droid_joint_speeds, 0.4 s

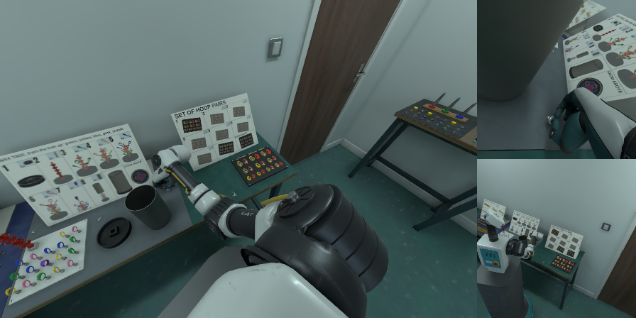R joints 32 0 74 28 -81 -49, 573 -148 12, 0 0 -100, 64 77 0, 0, tips 17 37 106, 19 53 108, 7 44 67, -10 41 60, -22 40 54. Torso joints 412. Base. Head -48 47. Camera 49 -63 664, 45 -51 -74, -75 -66 1

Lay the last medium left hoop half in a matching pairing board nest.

[-0.07, 0.12, 0.20, 0.13, -0.13, 0.02, 1.00, 0.000, 0.000, 0.000, 0.000, 0.000, 0.000, 0.000, 0.000, 0.000, 0.000, 0.000, 0.000, 0.000, 0.000, 0.000, 0.000, 0.000, 0.000, 0.000, 0.00, 0.00]
